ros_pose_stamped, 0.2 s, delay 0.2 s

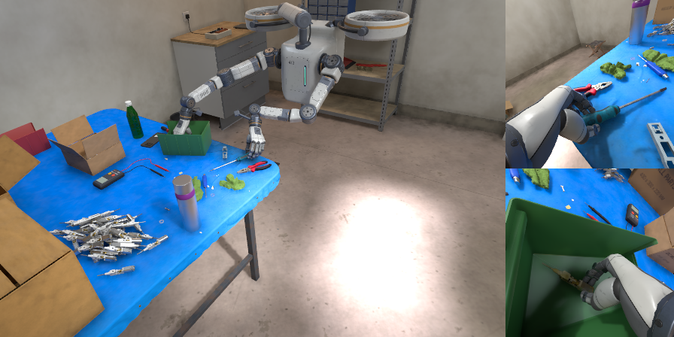R 584 -379 782, -20 5 -98, 97 -10 -20, 15, tips 15 30 125, 23 60 125, 7 61 125, -10 43 56, -22 42 51. L 508 -34 784, 40 -16 -90, -52 -85 -8, 22, tips 16 -26 125, 21 -64 125, 4 -63 126, -13 -60 122, -27 -60 109. Camera 1585 867 1658, -64 -52 -56, -59 80 -8
right_pose: {position: {x: 0.5842, y: -0.3794, z: 0.7821}, orientation: {x: -0.740, y: -0.664, z: 0.060, w: 0.085}}
right_gripper: {position: 0.0152}
right_thumb: {thumb_x: 0.0151, thumb_y: 0.0304, thumb_z: 0.1246}
right_index: {index_x: 0.0234, index_y: 0.0604, index_z: 0.1254}
right_middle: {middle_x: 0.0068, middle_y: 0.0609, middle_z: 0.1253}
right_ring: {ring_x: -0.0102, ring_y: 0.0432, ring_z: 0.0559}
right_little: {little_x: -0.0219, little_y: 0.0417, little_z: 0.0506}
left_pose: {position: {x: 0.5077, y: -0.0338, z: 0.7841}, orientation: {x: 0.937, y: -0.271, z: 0.220, w: 0.022}}
left_gripper: {position: 0.0220}
left_thumb: {thumb_x: 0.0157, thumb_y: -0.0265, thumb_z: 0.1246}
left_index: {index_x: 0.0214, index_y: -0.0638, index_z: 0.1252}
left_middle: {middle_x: 0.0043, middle_y: -0.0631, middle_z: 0.1255}
left_ring: {ring_x: -0.0126, ring_y: -0.0596, ring_z: 0.1217}
left_little: {little_x: -0.0272, little_y: -0.0597, little_z: 0.1092}

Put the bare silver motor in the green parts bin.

right_pose: {position: {x: 0.5840, y: -0.3792, z: 0.7817}, orientation: {x: -0.740, y: -0.664, z: 0.059, w: 0.086}}
right_gripper: {position: 0.0307}
right_thumb: {thumb_x: 0.0149, thumb_y: 0.0233, thumb_z: 0.1250}
right_index: {index_x: 0.0235, index_y: 0.0689, index_z: 0.1253}
right_middle: {middle_x: 0.0068, middle_y: 0.0692, middle_z: 0.1255}
right_ring: {ring_x: -0.0103, ring_y: 0.0412, ring_z: 0.0589}
right_little: {little_x: -0.0219, little_y: 0.0407, little_z: 0.0546}
left_pose: {position: {x: 0.5076, y: -0.0338, z: 0.7844}, orientation: {x: 0.937, y: -0.271, z: 0.220, w: 0.022}}
left_gripper: {position: 0.0424}
left_thumb: {thumb_x: 0.0157, thumb_y: -0.0146, thumb_z: 0.1245}
left_index: {index_x: 0.0215, index_y: -0.0767, index_z: 0.1253}
left_middle: {middle_x: 0.0043, middle_y: -0.0760, middle_z: 0.1256}
left_ring: {ring_x: -0.0126, ring_y: -0.0764, ring_z: 0.1218}
left_little: {little_x: -0.0272, little_y: -0.0754, little_z: 0.1092}
